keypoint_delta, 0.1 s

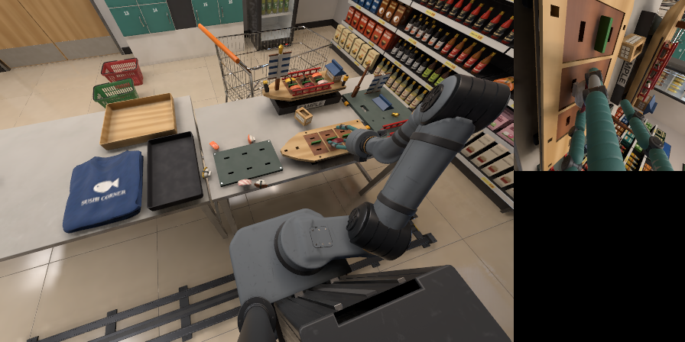R 374 633 576, -11 64 76, -91 -38 18, 70. Base. Camera 727, 0 85 53, 100 0 0

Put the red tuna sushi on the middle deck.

R499501501497498501505502500 B500500500
